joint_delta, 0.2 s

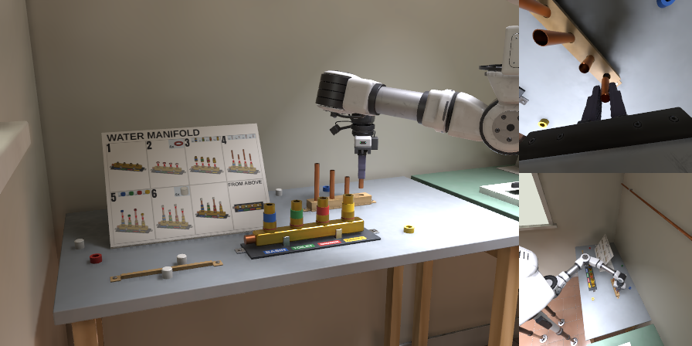R joints -13 98 99 89 81 80 74, 724 -288 915, 0 -1 -100, 53 -85 1, 14. Torso joints 665. Base. Camera -32 1021 1292, 65 -72 -24, -75 -66 -2

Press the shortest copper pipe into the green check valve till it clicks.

R454535470537471523479486 B500500500
